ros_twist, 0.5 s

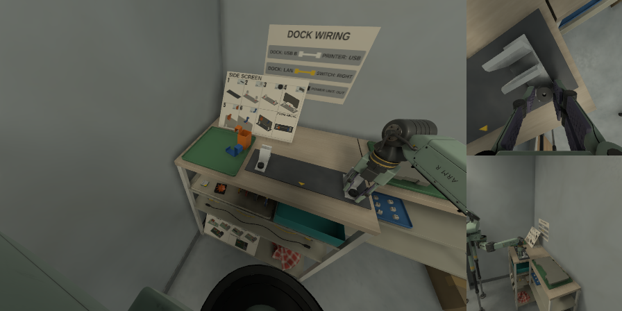R 694 -234 884, 0 0 -100, -52 -86 0, 33. Base. Head 23 42. Camera 232 33 1348, 68 29 -68, 39 -92 0

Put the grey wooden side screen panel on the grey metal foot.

twist: {linear: {x: -0.010, y: 0.000, z: 0.079}, angular: {x: 0.04, y: -0.07, z: 0.04}}
gripper: {position: 0.033}
cmd_vel: {linear: {x: 0.000, y: 0.000}, angular: {z: 0.000}}
head: {pan: 0.00, tilt: 0.00}
